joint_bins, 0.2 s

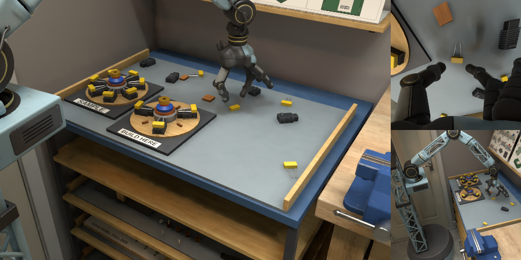R joints 5 55 -30 88 34 46 -15, 740 -306 73, -1 0 -100, 85 -53 -1, 46, tips 0 -36 176, 30 125 157, 0 33 178, -30 124 157. Torso joints 658. Camera -413 -760 718, 75 39 -54, 46 -89 0

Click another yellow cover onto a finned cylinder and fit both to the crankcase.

129 129 128 126 129 129 130 77 128 128 128 128 128 128 128 128 128 128 128 128 128
